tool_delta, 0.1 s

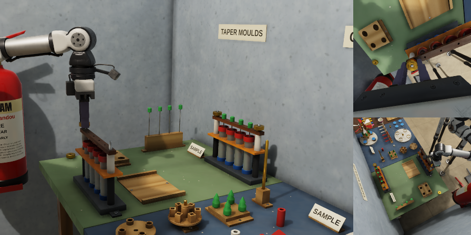R -246 262 1038, 0 100 0, 32 0 -95, 27. Base. Camera 1237, 1 23 97, 100 -3 0

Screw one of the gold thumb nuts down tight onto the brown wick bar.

R500500501500500496511
